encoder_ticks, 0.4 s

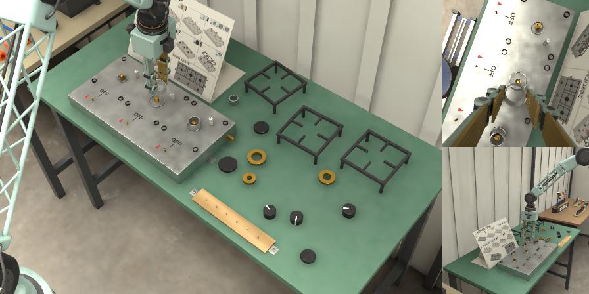R joints -18 42 95 8 43 89, 805 281 158, -3 10 -99, 98 22 -1, 48. Torso joints 147. Camera 22 -810 1435, 43 46 -78, 67 -74 -6
1848,2527,3127,2144,2541,3060,48,147

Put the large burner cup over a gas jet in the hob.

1834,2562,3132,2165,2494,3050,39,147
